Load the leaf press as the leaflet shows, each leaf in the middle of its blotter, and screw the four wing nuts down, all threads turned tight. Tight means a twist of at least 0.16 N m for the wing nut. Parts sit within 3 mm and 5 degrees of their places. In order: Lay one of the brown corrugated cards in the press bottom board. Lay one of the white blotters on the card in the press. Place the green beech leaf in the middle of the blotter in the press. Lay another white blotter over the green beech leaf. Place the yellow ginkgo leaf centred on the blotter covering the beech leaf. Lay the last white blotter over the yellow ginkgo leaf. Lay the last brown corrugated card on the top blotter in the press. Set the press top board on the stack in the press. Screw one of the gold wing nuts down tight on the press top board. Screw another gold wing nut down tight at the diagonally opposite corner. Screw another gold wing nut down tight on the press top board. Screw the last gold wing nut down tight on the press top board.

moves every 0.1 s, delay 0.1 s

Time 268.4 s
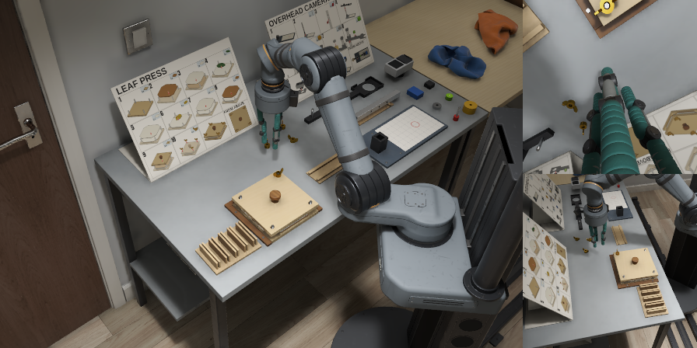C545 R509794578501600499432500426031e537699531

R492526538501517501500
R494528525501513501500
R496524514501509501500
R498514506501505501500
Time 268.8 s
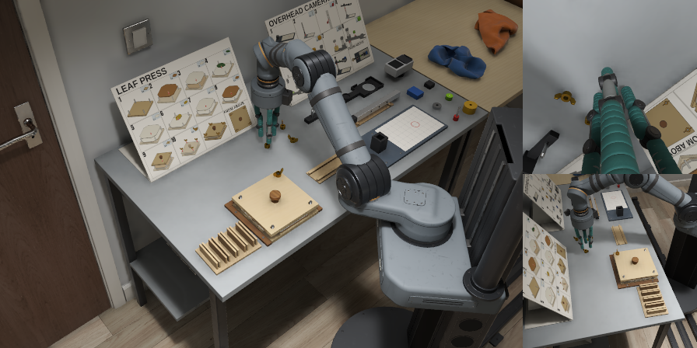C545 R507803590501600499420500440031e534708541

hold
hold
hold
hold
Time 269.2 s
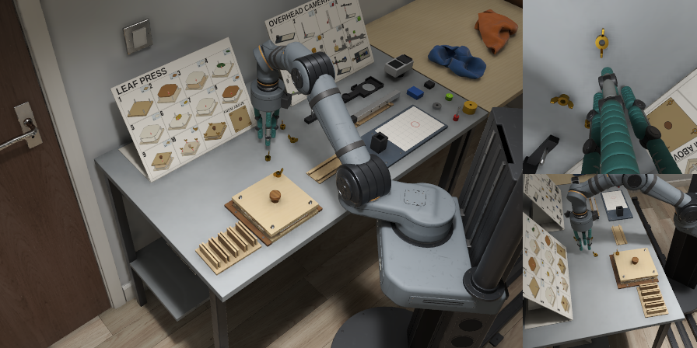C545 R507806590500600500418500443031e534710542

R501499498500492500500
R501498495500482500500
R500496493500471500500
R500495491500462500500
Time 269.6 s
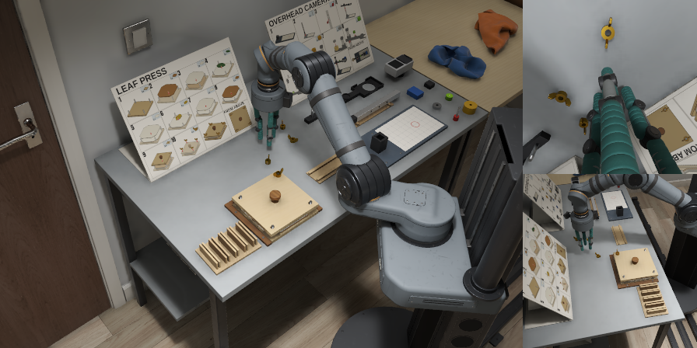C545 R507805589500600500435500424031e534708541

R501494490500456499500
R501494489500453499500
R500494488500452500500
R500496489500452500500
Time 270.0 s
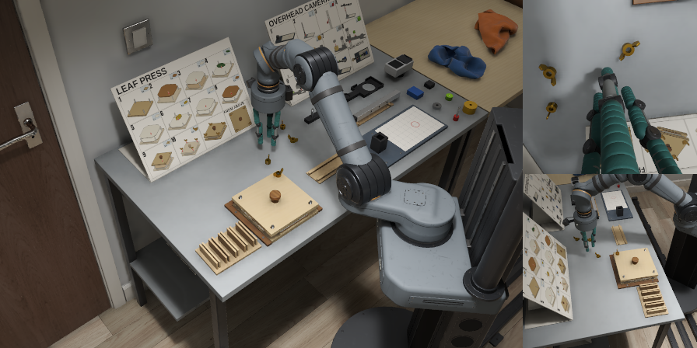C545 R507802584500600501497501400031e535703537

R501498489499452499500
R501501489499452499500
R501504490499452500500
R501506491500453500500
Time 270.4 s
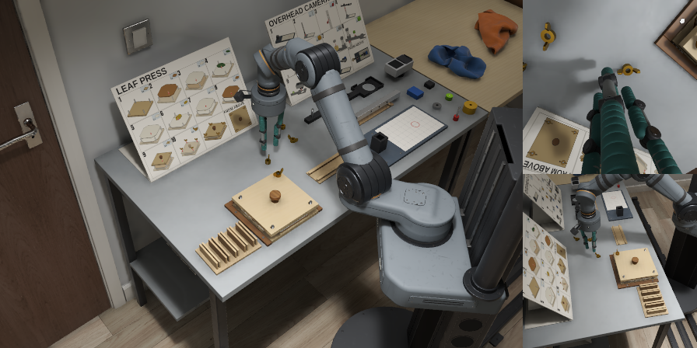C545 R507802580500600500556500417031e535700536

R501508492500457500500
R500507493500463499500
R500505495499473499500
R500503497499482500500
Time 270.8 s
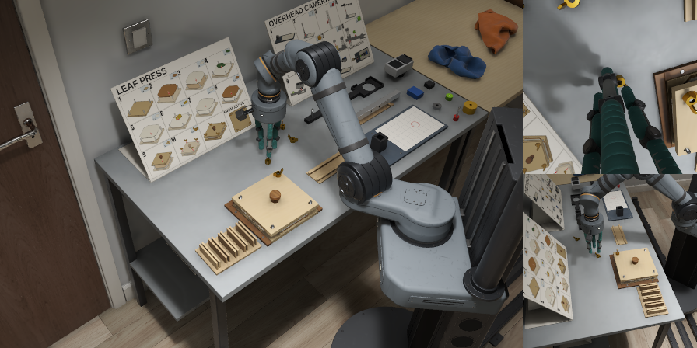C545 R508805577500600501593500463031e535698535

R500502499500491500500
hold
R500500499
hold
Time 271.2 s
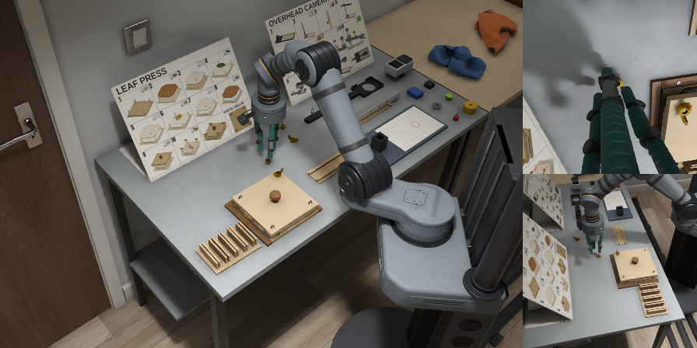C545 R508806576500600501597500474031e535698535

R501500500500499500500
R500500499500492500500
R500500498499484500500
R500500497499473500500
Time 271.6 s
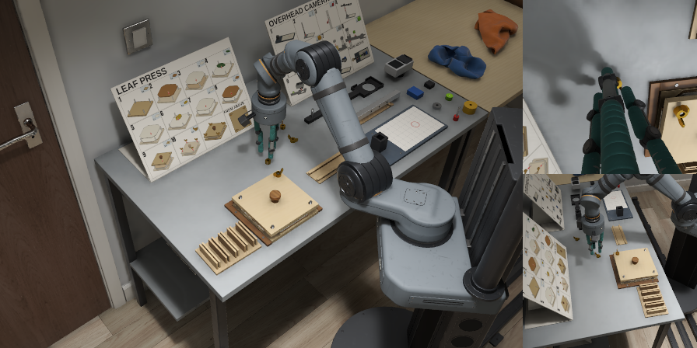C545 R508806576500600501598500482031e535698535

R500500496500464500500
R499500495500458500500
R499500494500455500500
R499500495500459500500
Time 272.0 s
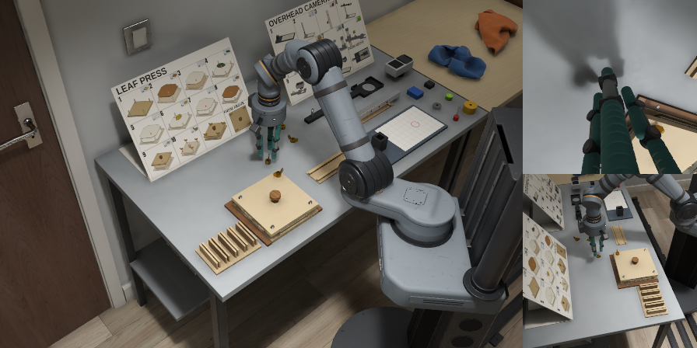C545 R507806573500600501590500544031e536696535

R500500496499467500500
R500499497499476500500
R500500498500484500500
R500500499500492500500
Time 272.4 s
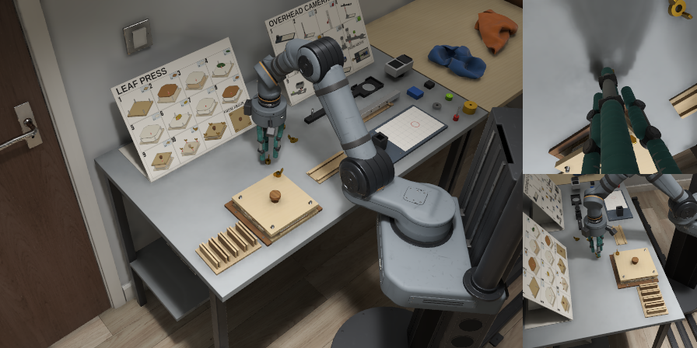C545 R508806572500600500568500573031e537695535

hold
hold
hold
R500506500
R501511500
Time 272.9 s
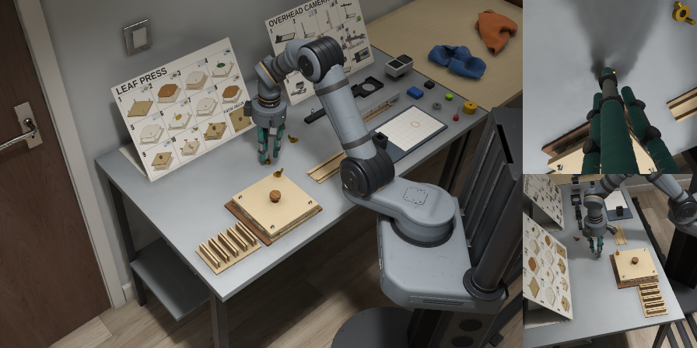C545 R507806572500600500565500576031e537695535

R501513500
R500512500
R500510500
R500509500
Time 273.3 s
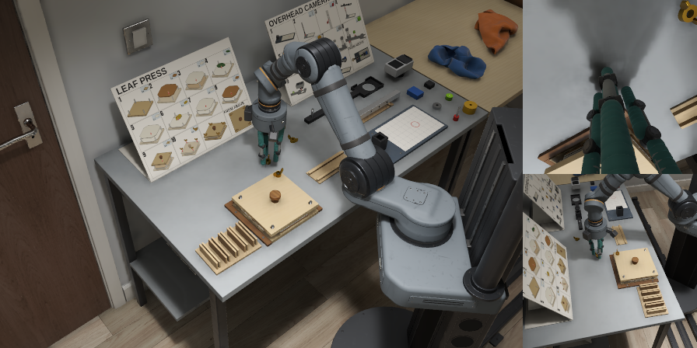C545 R508811572500600500565500576031e535698537

R500506500
hold
hold
R500499500500500500478
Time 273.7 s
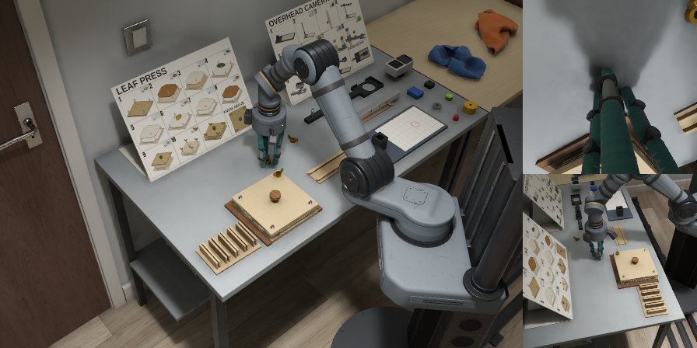C545 R508813572500600500565500576031e535699538

hold
hold
hold
hold
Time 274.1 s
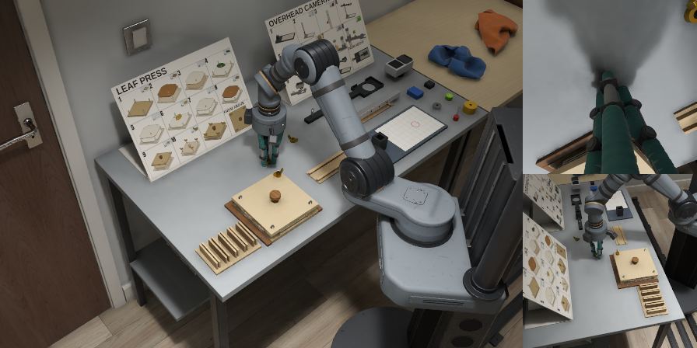C545 R508813572500600500565500576019e535699538

hold
hold
hold
hold
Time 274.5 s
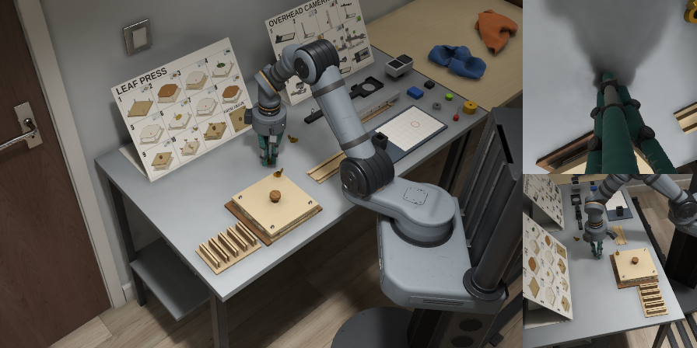C545 R508813572500600500565500576017e535699538

hold
R500488499500499500500
R500476495500495500500
R501471479500480500500
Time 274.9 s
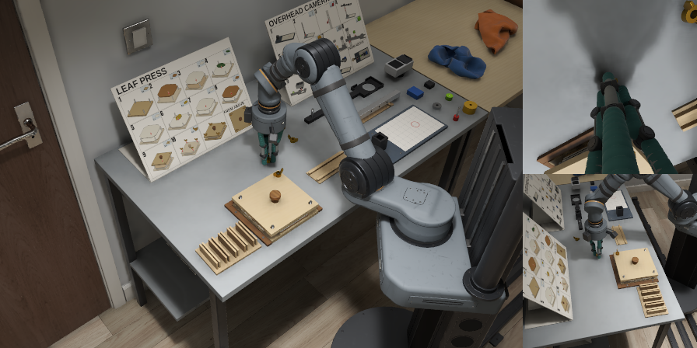C545 R508810572500600500564500577017e535698537

R502472463500463499500
R502474452500453499500
R502477448499449499500
R502482447499448499500
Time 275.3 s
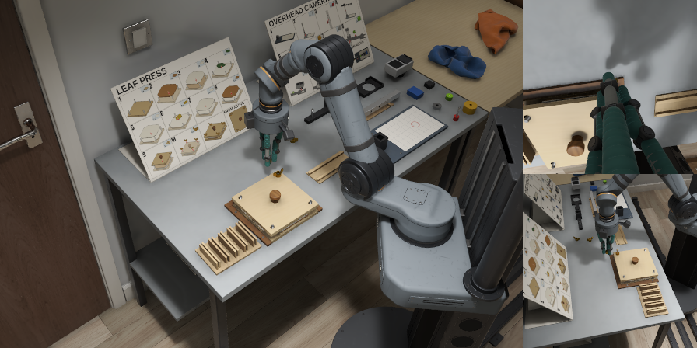C545 R508797553499600501504499600017e542685520

R503487446499448498500e511486462
R503492444499448498500
R502496442499448499500
R502499443499447499500
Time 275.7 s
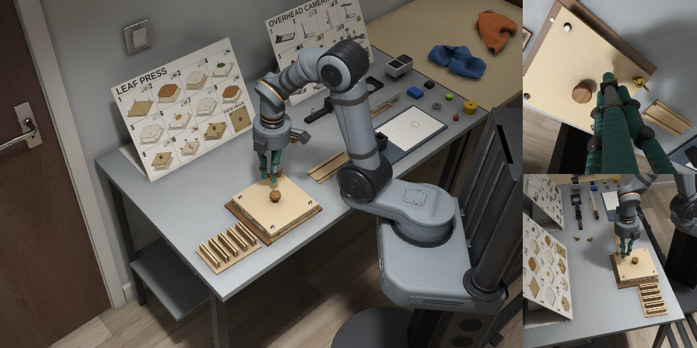C545 R509792532500600501441499581017e545681507

R502501444499448499500
R502502444499450499500
R502503447499453500500
R502506459499461500500
